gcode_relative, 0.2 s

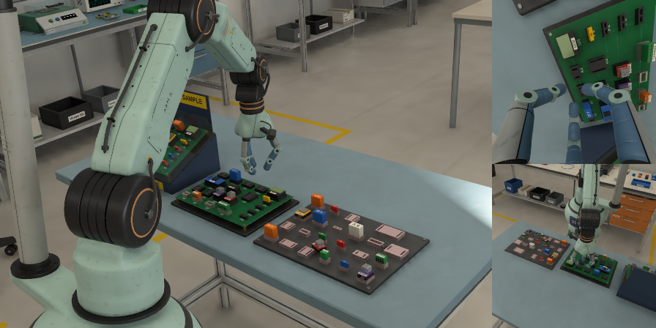R 511 204 77, 0 0 -100, -67 75 0, 30, tips 0 -23 146, 19 11 146, -20 12 147. Base. Camera -464 -789 740, 62 66 -43, 69 -71 -9

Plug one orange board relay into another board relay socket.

G91 G1 X7.1 Y-55.2 Z-0.2 A-0.1 B-0.1 C-13.0 S29.8
